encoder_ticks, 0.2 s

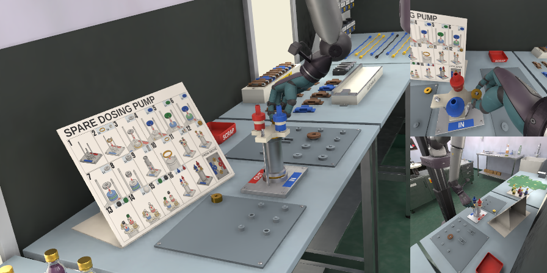R joints 3 75 -15 114 -22 -58 56, 489 -48 963, 22 42 -88, 89 -46 0, 13, tips 13 25 124, 16 62 125, 6 44 63, -10 42 57, -22 42 51. Torso joints 971. Base. Camera -13 1120 1369, 50 -80 -32, -86 -49 -13
2080,2907,1881,3342,1802,1390,2684,13,13,25,124,16,62,125,6,44,63,-10,42,57,-22,42,51,971,0,0,2048

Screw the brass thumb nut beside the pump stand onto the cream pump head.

2005,2898,1958,3379,2187,1434,2676,0,18,38,121,17,52,121,6,45,62,-11,43,56,-22,42,51,971,0,0,2048
